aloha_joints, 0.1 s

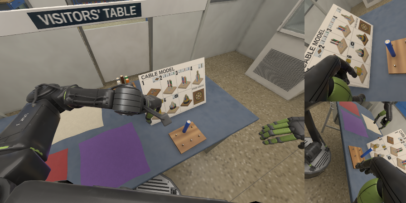R joints 48 105 -58 102 136 -79 -94, 280 -452 1001, 0 0 -100, 9 100 0, 96, tips 15 -12 123, 21 106 124, 4 106 125, -13 107 122, -28 104 102. L joints 73 31 -75 136 49 -93 69, 356 22 996, -1 1 -100, -89 46 1, 25, tips 15 -19 124, 15 -75 126, 6 -44 74, -10 -40 66, -21 -39 59. Torso joints 440. Base. Head 5 50. Camera 98 5 1405, 64 6 -77, 9 -100 0
[1.281, 0.542, -1.314, 2.368, 0.860, -1.617, 1.213, 0.26, 0.015, -0.019, 0.124, 0.015, -0.075, 0.126, 0.006, -0.044, 0.074, -0.010, -0.040, 0.066, -0.021, -0.039, 0.059, 0.833, 1.839, -1.017, 1.775, 2.376, -1.376, -1.638, 1.00, 0.015, -0.012, 0.123, 0.021, 0.106, 0.124, 0.004, 0.106, 0.125, -0.013, 0.107, 0.122, -0.028, 0.104, 0.102, 0.440, 0.000, 0.000, 0.000, 0.087, 0.872]

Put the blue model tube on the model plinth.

[1.290, 0.367, -1.357, 2.257, 0.813, -1.642, 1.252, 0.26, 0.015, -0.019, 0.124, 0.015, -0.075, 0.125, 0.006, -0.044, 0.073, -0.010, -0.040, 0.066, -0.021, -0.039, 0.059, 0.834, 1.840, -1.017, 1.776, 2.377, -1.376, -1.637, 1.00, 0.015, -0.012, 0.123, 0.021, 0.106, 0.124, 0.004, 0.106, 0.125, -0.013, 0.107, 0.122, -0.028, 0.104, 0.102, 0.440, 0.000, 0.000, 0.000, 0.086, 0.872]
